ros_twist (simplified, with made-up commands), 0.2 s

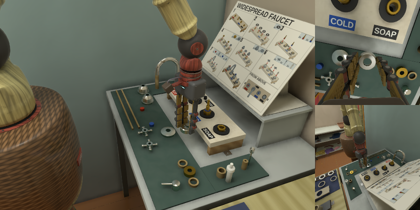R 556 46 90, 0 1 -100, 47 -88 0, 39. Camera 398 -597 599, 8 83 -55, 100 -10 -1

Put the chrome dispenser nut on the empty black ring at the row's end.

twist: {linear: {x: 0.069, y: 0.002, z: 0.033}, angular: {x: -0.02, y: 0.00, z: 0.69}}
gripper: {position: 0.033}
